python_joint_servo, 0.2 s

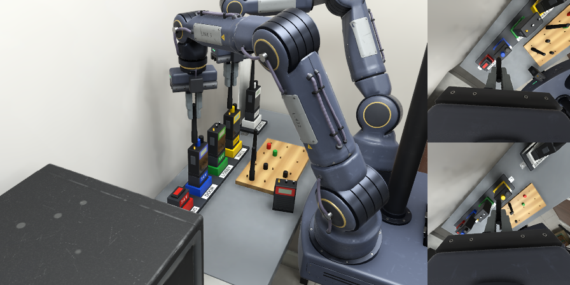R joints 4 28 32 80 -33 86 -111, 490 -152 269, 0 0 -100, -61 -79 0, 10. L joints -26 31 -1 77 -18 81 159, 489 77 268, 0 0 -100, -77 -64 0, 10. Torso joints 540. Base. Camera 17 915 763, 38 -77 -52, -89 -45 1
right.servo_j([0.062, 0.497, 0.550, 1.394, -0.572, 1.497, -1.935])
right.gripper.move(0.010)
left.servo_j([-0.453, 0.543, -0.015, 1.337, -0.311, 1.420, 2.780])
left.gripper.move(0.010)
torso.move(0.540)
base.move(0.000, 0.000, 0.000)

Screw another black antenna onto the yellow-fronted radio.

right.servo_j([0.066, 0.499, 0.548, 1.406, -0.574, 1.483, -1.933])
right.gripper.move(0.000)
left.servo_j([-0.450, 0.549, -0.016, 1.343, -0.311, 1.408, 2.779])
left.gripper.move(0.000)
